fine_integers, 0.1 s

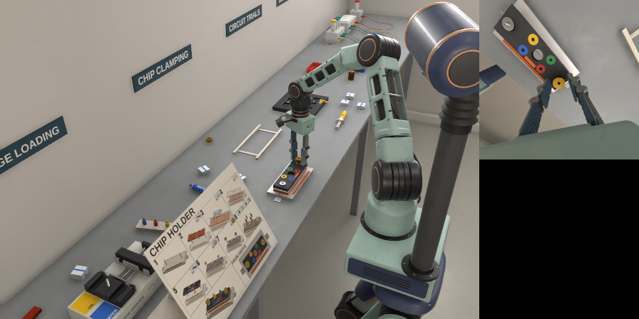R 429 -329 73, -1 0 -100, 91 -42 -1, 41. Base. Camera -97 1028 1011, 42 -73 -55, -88 -48 -4
42914,-32944,7309,-26428,-16867,74,4097,0,0,0

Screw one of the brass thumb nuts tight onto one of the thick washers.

42932,-32943,7325,-26482,-16788,75,1997,3,17,0
